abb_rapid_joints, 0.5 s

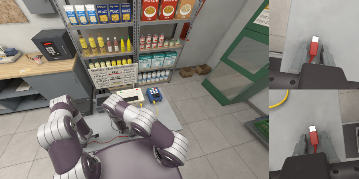R joints -45 66 16 111 109 -24 25, 272 -98 18, 4 -50 -87, -100 -5 -1, 30. L joints 17 55 37 109 45 -40 33, 273 362 17, 0 48 -88, 100 0 0, 30. Torso joints 866. Base. Camera 19 -15 880, 64 -14 -75, -22 -98 0
T_ROB_R: MoveAbsJ [-44.7,65.7,15.8,110.6,109.4,-23.6,24.9], vmax, fine, tool0;
T_ROB_R: g_MoveTo 30.0;
T_ROB_L: MoveAbsJ [17.0,55.3,37.3,109.0,45.3,-40.5,33.2], vmax, fine, tool0;
T_ROB_L: g_MoveTo 30.0;
Set_torso [866.4];
Set_base [0.0,0.0,0.0];

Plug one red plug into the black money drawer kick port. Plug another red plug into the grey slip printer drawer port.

T_ROB_R: MoveAbsJ [-44.8,65.7,15.8,110.6,109.6,-23.6,25.0], vmax, fine, tool0;
T_ROB_R: g_MoveTo 0.0;
T_ROB_L: MoveAbsJ [17.2,55.1,37.4,109.1,45.0,-40.5,33.4], vmax, fine, tool0;
T_ROB_L: g_MoveTo 0.0;
Set_base [-0.1,0.0,0.0];
